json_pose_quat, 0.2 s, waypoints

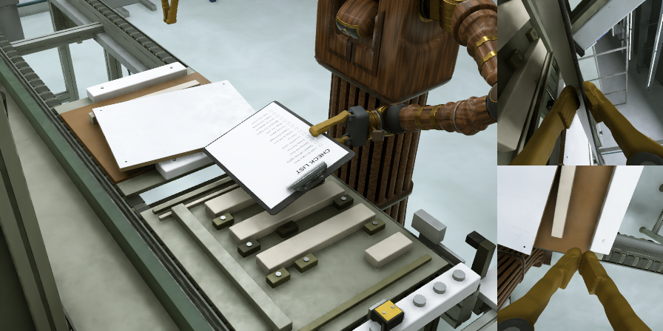R 474 -392 1149, 4 0 -100, -1 -100 0, 0. L 426 197 1057, 96 -28 -2, 2 -1 100, 4. Camera 1177 1018 1784, -46 -66 -59, -82 57 0
{"right": {"position": [0.474, -0.392, 1.149], "rotation": [0.000, -1.000, 0.007, -0.021], "gripper": 0.000}, "left": {"position": [0.426, 0.197, 1.057], "rotation": [0.560, 0.573, 0.426, 0.420], "gripper": 0.004}}

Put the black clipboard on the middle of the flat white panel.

{"right": {"position": [0.458, -0.400, 1.172], "rotation": [0.000, -1.000, 0.002, 0.001]}, "left": {"position": [0.448, 0.133, 1.059], "rotation": [0.555, 0.567, 0.434, 0.426], "gripper": 0.000}}
